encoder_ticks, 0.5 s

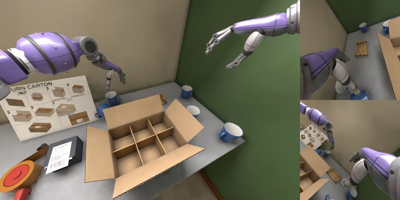R joints 113 61 -58 100 105 -64 -10, 536 -182 1223, 22 26 -94, 61 72 34, 73, tips 18 11 125, 22 94 127, 4 103 125, -12 103 122. L joints 120 49 -95 74 98 -62 -6, 616 261 1033, -13 4 -99, -86 49 13, 95, tips 15 9 124, 21 -99 126, 4 -103 125, -12 -103 122. Torso joints 447. Base. Head 7 41. Camera 163 11 1339, 75 10 -66, 13 -99 0
3335,2743,1384,3182,3238,1320,1939,73,18,11,125,22,94,127,4,103,125,-12,103,122,3416,2610,971,2890,3165,1345,1982,95,15,9,124,21,-99,126,4,-103,125,-12,-103,122,447,0,0,2048,2133,2517

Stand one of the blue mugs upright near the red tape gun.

3335,2743,1384,3181,3238,1320,1939,73,18,11,125,22,94,127,4,102,125,-12,103,122,3329,2561,960,2676,3171,1290,1839,95,15,9,124,21,-102,125,4,-103,125,-12,-103,122,447,0,0,2048,2133,2517
